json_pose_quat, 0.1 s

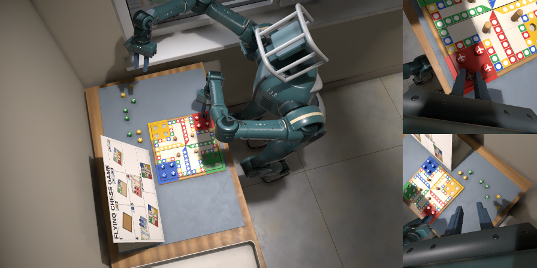R 587 -231 302, 29 34 -89, 76 -65 0, 30. L 364 -55 40, 32 36 -88, 74 -68 0, 18. Base. Camera 589 673 1576, -11 -38 -92, -95 31 -2
{"right": {"position": [0.587, -0.231, 0.302], "rotation": [0.099, -0.884, -0.408, -0.208], "gripper": 0.030}, "left": {"position": [0.364, -0.055, 0.040], "rotation": [0.101, -0.887, -0.390, -0.227], "gripper": 0.018}, "base": [0.000, 0.000, 0.000]}

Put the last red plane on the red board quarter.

{"left": {"rotation": [0.101, -0.887, -0.390, -0.226], "gripper": 0.029}}
